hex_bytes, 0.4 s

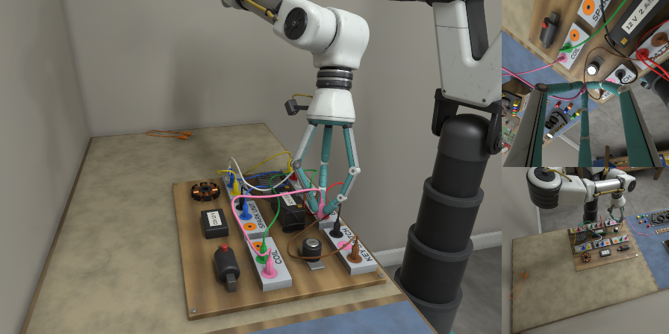R 124 357 566, -8 94 -33, 93 19 31, 7, tips 0 -11 198, 7 5 199, -10 4 199. Base. Camera 474, 0 44 90, 100 0 0

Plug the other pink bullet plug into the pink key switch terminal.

847A448FE82F80B85AFFF7F37DD81283681781F7D5819820800800800
